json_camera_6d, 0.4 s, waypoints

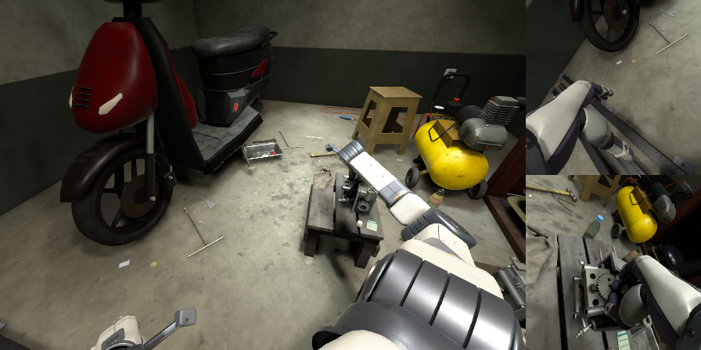R 373 34 883, 7 77 63, 79 -42 44, 0, tips 17 35 106, 19 55 109, 6 44 68, -10 41 61, -21 40 55. L -238 351 436, 0 81 59, 69 43 -58, 96, tips 15 12 123, 21 -106 124, 4 -106 125, -13 -107 122, -28 -104 102. Base. Camera 888, 0 -81 -59
{"right": {"position": [0.373, 0.034, 0.883], "rotation": [-0.605, -0.471, 0.642, 0.793, -0.423, 0.438], "gripper": 0.000, "thumb": [0.017, 0.035, 0.106], "index": [0.019, 0.055, 0.109], "middle": [0.006, 0.044, 0.068], "ring": [-0.010, 0.041, 0.061], "little": [-0.021, 0.040, 0.055]}, "left": {"position": [-0.238, 0.351, 0.436], "rotation": [0.720, -0.410, 0.560, 0.694, 0.426, -0.580], "gripper": 0.096, "thumb": [0.015, 0.012, 0.123], "index": [0.021, -0.106, 0.124], "middle": [0.004, -0.106, 0.125], "ring": [-0.013, -0.107, 0.122], "little": [-0.028, -0.104, 0.102]}, "base": [0.000, 0.000, 0.000]}

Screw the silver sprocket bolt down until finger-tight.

{"right": {"position": [0.371, 0.036, 0.882], "rotation": [-0.083, -0.626, 0.775, 0.994, -0.106, 0.022], "gripper": 0.000, "thumb": [0.018, 0.044, 0.102], "index": [0.020, 0.044, 0.103], "middle": [0.006, 0.044, 0.066], "ring": [-0.010, 0.042, 0.058], "little": [-0.021, 0.040, 0.053]}, "left": {"position": [-0.238, 0.352, 0.436], "rotation": [0.720, -0.410, 0.560, 0.694, 0.425, -0.581], "gripper": 0.096, "thumb": [0.015, 0.012, 0.123], "index": [0.021, -0.106, 0.124], "middle": [0.004, -0.106, 0.125], "ring": [-0.013, -0.107, 0.122], "little": [-0.028, -0.104, 0.102]}, "base": [0.000, 0.000, 0.000]}
